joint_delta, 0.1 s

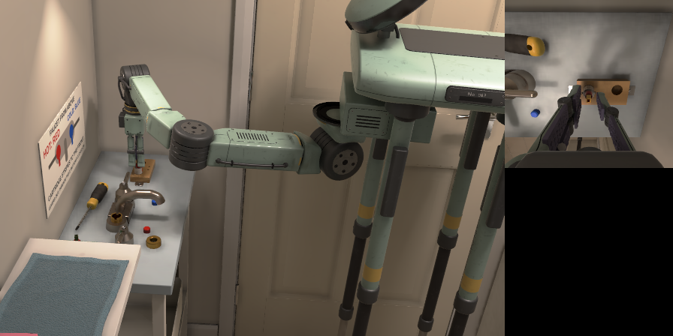R joints -27 97 86 86 83 94 115, 770 -167 68, 0 0 -100, 8 -100 0, 26. Torso joints 621. Camera 331 1394 954, 6 -87 -49, -99 -10 6

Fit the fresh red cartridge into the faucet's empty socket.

R499493506503507492499500
